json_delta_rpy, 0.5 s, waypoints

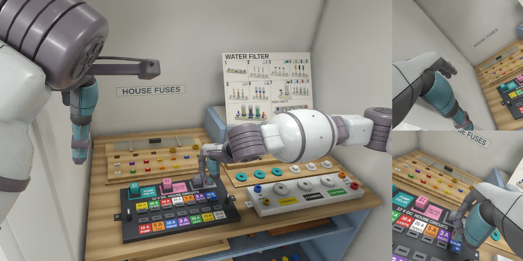R 684 20 79, 5 15 -99, 98 -22 2, 0, tips 25 47 134, 28 66 136, 9 54 83. L 574 359 410, 25 9 -96, -97 9 -24, 119, tips 22 14 152, 30 -130 154, 6 -130 154. Base. Camera 132 362 650, 75 -41 -52, -44 -90 7

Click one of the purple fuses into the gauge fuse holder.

{"right": {"position": {"x": -39.6, "y": 19.2, "z": -28.0}, "rotation": {"roll": -0.1, "pitch": 1.0, "yaw": -0.9}, "thumb": {"thumb_x": 1.1, "thumb_y": 11.0, "thumb_z": -5.0}, "index": {"index_x": 1.9, "index_y": -13.1, "index_z": -7.7}, "middle": {"middle_x": 0.0, "middle_y": 1.0, "middle_z": -2.0}}, "left": {"position": {"x": -0.1, "y": 0.2, "z": 1.3}}, "base": {"forward": -1.0, "left": -0.3, "turn_left": 0.0}}
